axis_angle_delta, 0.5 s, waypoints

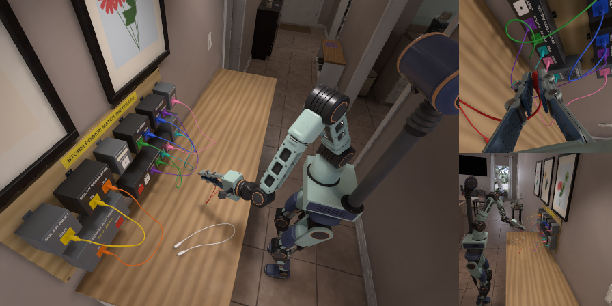R 532 192 245, 86 -36 -36, 30 -20 93, 10. Base. Camera 337 755 992, 12 -69 -71, -97 -24 7

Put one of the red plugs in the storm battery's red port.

position: 0.0 0.0 0.0; gripper: 0.0
base: 0.0 7.7 0.2
